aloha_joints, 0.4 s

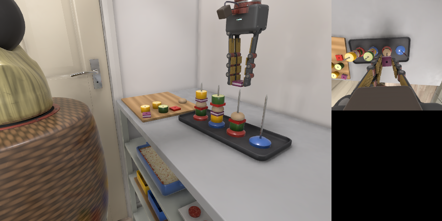R joints 32 14 24 93 0 48 -18, 516 -302 180, 1 0 -100, -25 -97 0, 30. Torso joints 265. Camera -20 -510 279, 69 65 -33, 68 -74 -3
[0.559, 0.252, 0.416, 1.625, 0.003, 0.834, -0.308, 0.22, 0.265]

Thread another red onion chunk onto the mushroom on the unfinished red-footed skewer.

[0.560, 0.272, 0.435, 1.626, 0.003, 0.794, -0.309, 0.20, 0.265]
